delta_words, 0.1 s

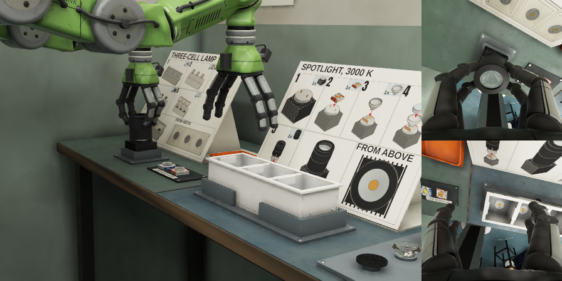R 61 185 1171, 1 100 5, 73 3 -68, 126, tips 18 -74 147, 18 74 147, -18 74 147, -18 -74 147. L -178 244 1482, -1 100 0, 83 0 -56, 41, tips 20 28 146, 18 -29 146, -18 -29 146, -18 28 146. Camera 346, 0 20 98, 100 -1 0

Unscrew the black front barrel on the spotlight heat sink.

R right 0 L up 1 cw 1 close 13t500501500i500501500m500501500r500499500
